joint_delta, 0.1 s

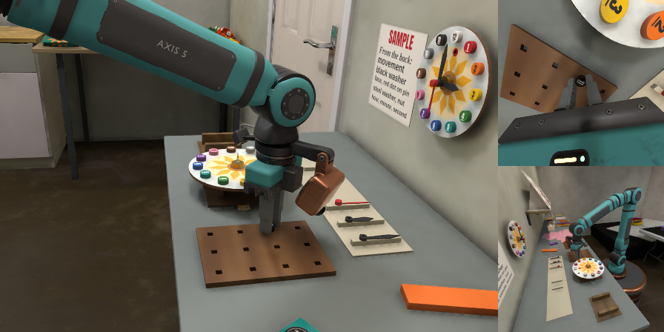R joints -8 -8 122 0 66 59, 541 70 21, 0 0 -100, 78 63 0, 19. Base. Camera 288 -531 414, 30 86 -41, 95 -31 5

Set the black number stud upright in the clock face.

R486495469500535514492 B500500500
